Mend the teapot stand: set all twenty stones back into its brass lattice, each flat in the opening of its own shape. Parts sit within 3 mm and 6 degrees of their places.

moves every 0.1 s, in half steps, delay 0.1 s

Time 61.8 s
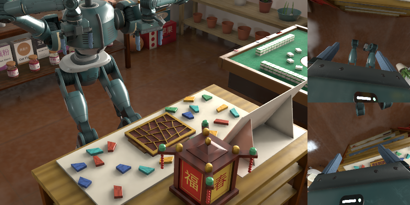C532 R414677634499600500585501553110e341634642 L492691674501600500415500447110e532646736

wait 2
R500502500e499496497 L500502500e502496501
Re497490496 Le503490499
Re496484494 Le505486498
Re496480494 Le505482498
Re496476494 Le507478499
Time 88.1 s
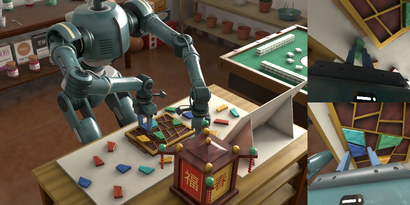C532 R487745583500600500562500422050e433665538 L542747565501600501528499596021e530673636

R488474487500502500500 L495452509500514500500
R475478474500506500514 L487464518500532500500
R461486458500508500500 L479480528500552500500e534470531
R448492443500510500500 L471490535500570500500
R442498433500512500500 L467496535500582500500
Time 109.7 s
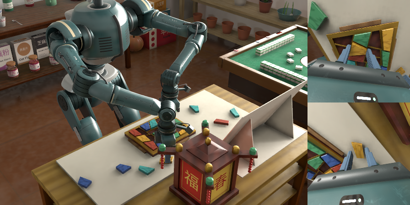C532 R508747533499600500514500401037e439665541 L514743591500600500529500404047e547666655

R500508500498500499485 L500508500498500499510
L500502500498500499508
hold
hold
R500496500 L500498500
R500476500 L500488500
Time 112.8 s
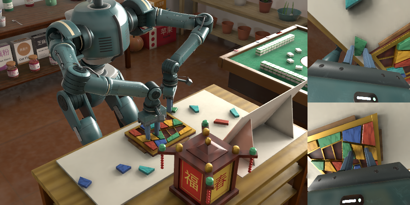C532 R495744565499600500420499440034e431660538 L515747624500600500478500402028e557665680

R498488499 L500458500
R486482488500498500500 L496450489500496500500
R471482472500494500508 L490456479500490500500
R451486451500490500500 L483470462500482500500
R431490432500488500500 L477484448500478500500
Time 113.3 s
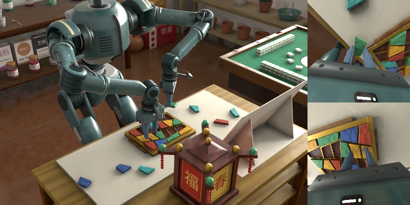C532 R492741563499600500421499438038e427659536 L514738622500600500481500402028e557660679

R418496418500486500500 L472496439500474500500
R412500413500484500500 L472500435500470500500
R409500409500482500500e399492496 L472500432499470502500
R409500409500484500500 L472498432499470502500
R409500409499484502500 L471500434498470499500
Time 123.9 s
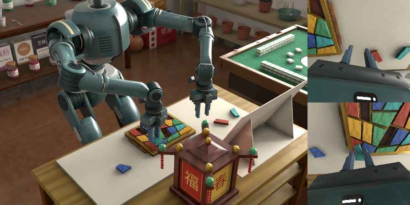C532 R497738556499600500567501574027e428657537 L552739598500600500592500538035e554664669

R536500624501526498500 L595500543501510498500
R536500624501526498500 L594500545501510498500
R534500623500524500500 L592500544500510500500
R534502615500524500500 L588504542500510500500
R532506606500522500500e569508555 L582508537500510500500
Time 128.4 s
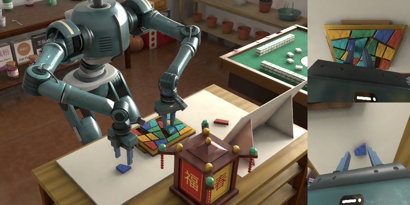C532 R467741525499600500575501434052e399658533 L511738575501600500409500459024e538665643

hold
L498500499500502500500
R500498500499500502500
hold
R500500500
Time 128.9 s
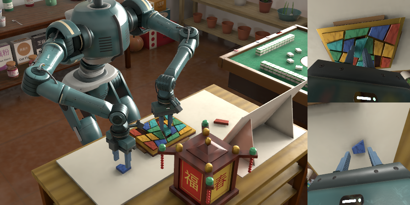C532 R466742523499600500573500432052e398658533 L509739574501600500406501466024e536666641

hold
R499510502 L503506499
R499522502 L503516499499500502500
R500528500 L502520501
R500524500 L502516501
R500516500 L500510500
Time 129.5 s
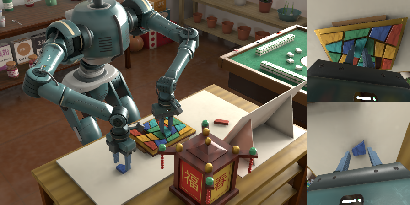C532 R466746523499600499573501432052e399660533 L509742574500600500406500466024e536668641

R500508500503500499484 L500506500500500500510
L500502500500500500508
R502500501500500500500
hold
R500498500
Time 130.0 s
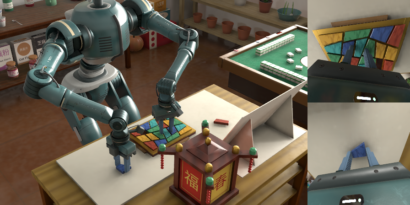C532 R466748523499600500573501432041e400661533 L509743574500600500406500466032e536669641

R500480500 L500494500
R499458502 L500488500
R507450517500494500500 L513482505500494500500
R516456535500488500500 L528480512500488500503
R529472562500476500500e522482500 L551484519500480500500
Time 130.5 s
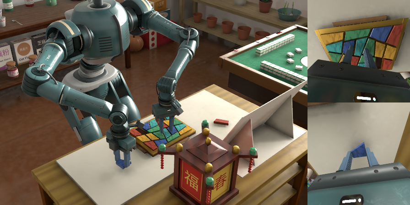C532 R467741524499600500574501433041e398658533 L510741574500600500406500465032e537667642

R540486585500468500500e543486499 L570490526500472500500
R550494601500460500500 L582496532500464500500
R552498609500458500500 L590500534500460500500
R553500612502456501500 L592500535500460500500
R554502615502456501500 L594500536500462500500
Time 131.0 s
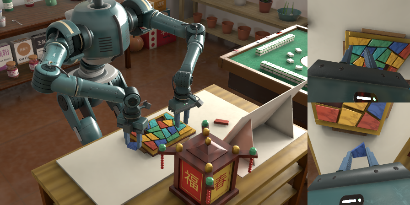C532 R478737546499600499591500458041e409656533 L528739581500600499419500441035e545665652

R554500615500456500500e588500517 L592500535500462500500
R553500612501456498500e591500524 L592500535500460500500
R553498612501456498500e595500534 L591500537501460498500
R555500613501456498500e598502541 L591500537501460498500e515496532
R550504606500458500500 L586506534500464500500
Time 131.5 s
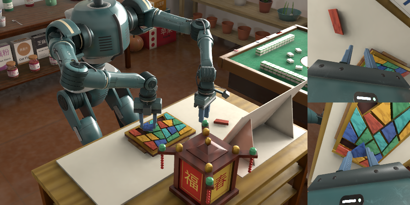C532 R492737576500600500600500497041e433656538 L553739590501600499445500417035e551665663

R548502596500464500500 L580502529500466500500
R536512576500472500500 L559512525500474500500
R527514554501480498500 L543514517500482500500
R512510529503488499500 L525510508500490500500
R504504511 L508504502
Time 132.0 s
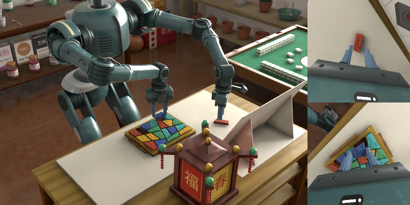C532 R502739597499600499597501525041e452659549 L570741597500600500468500405035e553666668

hold
L500500500
hold
R501508498 L500510500
R501516498498500499500 L498522499501500498500
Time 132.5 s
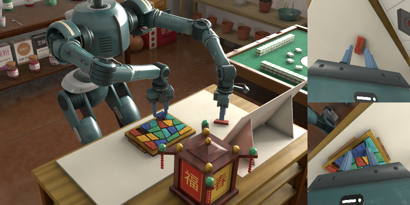C532 R504740599500600501596500529041e453660550 L572742598500600500471500404035e553667667

R501520498 L500528500
R501516498 L500524500
R500510500 L499516502
R500506500500500500510 L500506500500500500483
R500502500500500500508 L500502500
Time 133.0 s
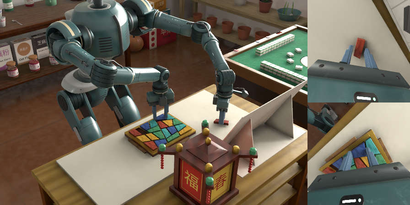C532 R504744599500600500596500529041e453662551 L572747598501600500471501404035e552669666

hold
hold
L500498500
R498496499 L500482500
R498488499 L500460500
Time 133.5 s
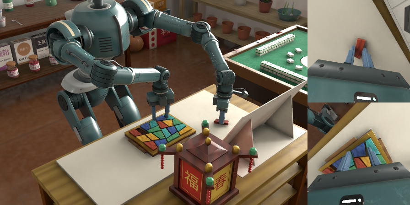C532 R504744599500600500596500529049e453662551 L572747598501600500471501404022e552670666

R492480489500496500500 L484450496500488500500
R480476477500492500536 L463456493500470500500
R468476457500488500500 L438470485500448500500
R457476443500484500500 L417484478500430500500
R447478431500482500500 L399494474500418500500
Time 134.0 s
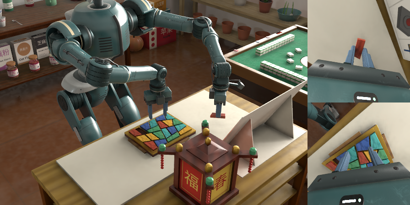C532 R500739594500600500594500534060e448659547 L565738596501600500491500400022e553664668

R444482425500480500500 L392498475500410500500
R441484421499478502500e417478465 L387500475500406500500
R440484423499478502500e414478470 L386500474500404500500e480496459
R442482424500478500500e412480476 L387500475500404500500e476494454
R441482421500478500500e407484480 L388498473500404500500
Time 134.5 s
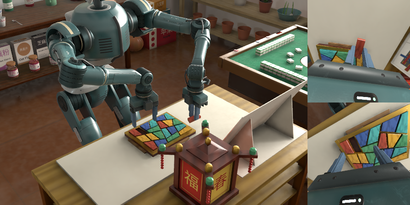C532 R485734575500600500586500550085e426653536 L537737590501600501565500424022e550663661

R440484423499478502500 L387504475499402502500
R440482423499478502500 L388500473499402502500
R442480424500478500500 L387498475500404500500
R442484424500478500500 L387500475500406500500
R445488427499480502500 L394504476498410499500
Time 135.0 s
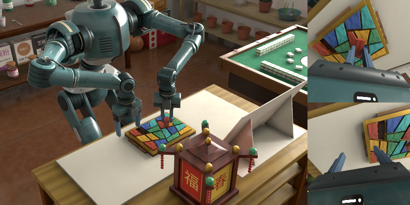C532 R469729555500600500575500567085e402651533 L507737583500600501600500500022e542665647

R449492432499480502500 L404506476498416499500
R462498447499484502500e452500507 L424510482500434500500
R474504462500490500500e470500505 L446512486500454500500
R486506479e485500504 L471510495500474500500
R495504493500498500500
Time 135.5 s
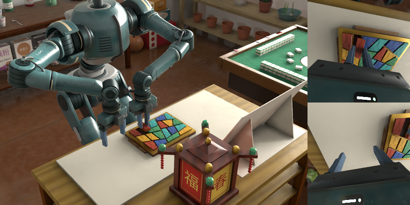C532 R458728540499600500564500577085e386652535 L485739578501600500580499561022e530667635

L498500499
hold
R500500500 L500500500
L500508500
L500518500497498501500
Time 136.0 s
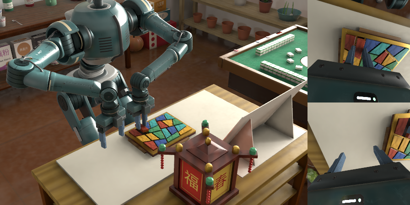C532 R457728539499600500563500578085e386652535 L483739577500600500577500564022e529668635

L498520499
L500516500
L501510498
L501506498501500498510
L500502500500500500508
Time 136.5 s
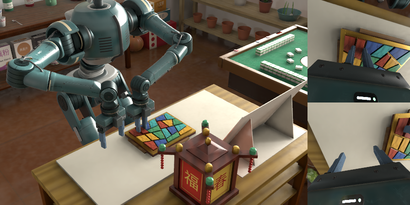C532 R457728539499600500563500578085e386652535 L483743577500600499576501565022e529670635

hold
L502500501500500500500
L500500500
L500494500
L502488501
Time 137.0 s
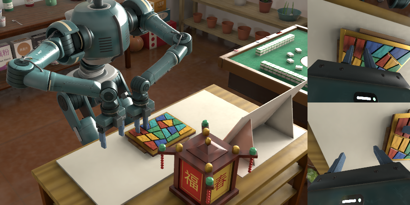C532 R457728539499600500563500578085e386652535 L483743577500600499576500565030e529670635

L515478510
L537472521500500500540
L564470537500500500540
L587474550500500500540
L602476560500500500540
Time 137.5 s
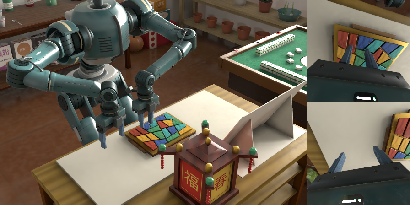C532 R457728539499600500563500578085e386652535 L491738581500600499576500565042e535667640

L610476567502500501534
L613476568
L615478569e553474603
L615478569e543472600
L613476568
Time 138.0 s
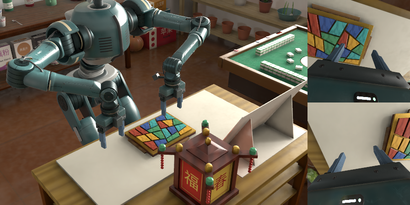C532 R457728539499600500563500578085e385652535 L519732598500600499576501565085e552661664

L608480566
L597484560
L578494546
L555504532
L529508517
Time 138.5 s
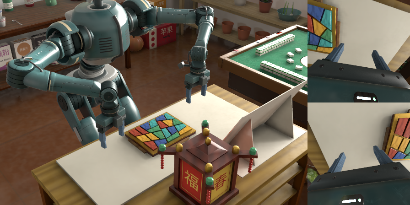C532 R457728539499600500563500578085e385652535 L545727614500600499576500565085e558657687

hold
L502500501
hold
hold
hold
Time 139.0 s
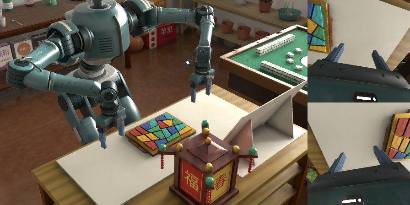C532 R457728539499600500563500578085e385652535 L549728616500600500576500565085e558658689

hold
hold
hold
hold
hold
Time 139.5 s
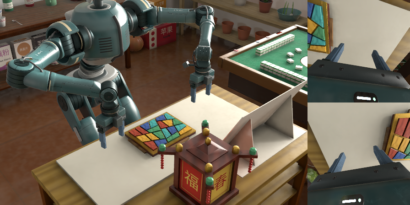C532 R457728539499600500563500578085e385652535 L549728616500600500576500565085e558658689

done
